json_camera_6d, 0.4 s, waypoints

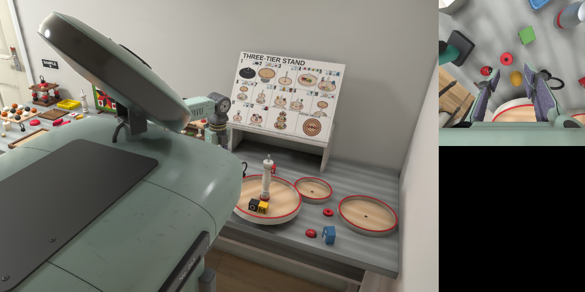R -9 63 1363, -2 87 49, 83 -25 49, 47. Base. Camera 816, 1 -87 -49
{"arm": {"position": [-0.009, 0.063, 1.363], "rotation": [-0.552, -0.414, 0.723, 0.833, -0.253, 0.491], "gripper": 0.047}, "base": [0.000, 0.000, 0.000]}

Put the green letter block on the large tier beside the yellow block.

{"arm": {"position": [-0.014, 0.046, 1.434], "rotation": [-0.879, -0.248, 0.407, 0.476, -0.424, 0.770], "gripper": 0.047}, "base": [0.000, 0.000, 0.000]}
